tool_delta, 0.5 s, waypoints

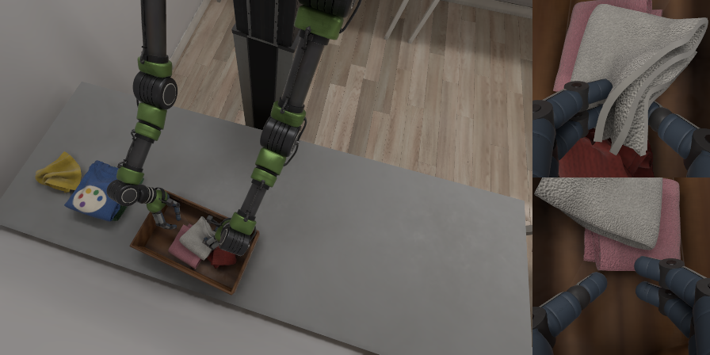R -353 973 168, 35 77 -53, -35 -41 -84, 22, tips 0 -20 146, 12 19 146, -12 19 146. L -206 972 106, -63 77 -12, 35 42 84, 16, tips 0 17 145, 12 -15 147, -12 -15 147. Base. Camera 1835, 1 94 34, 100 -1 0

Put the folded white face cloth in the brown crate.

R540517420465500479501t500500500i500500500m500500500 L543485420535500521499t500498499i500500500m500501499 B500500500
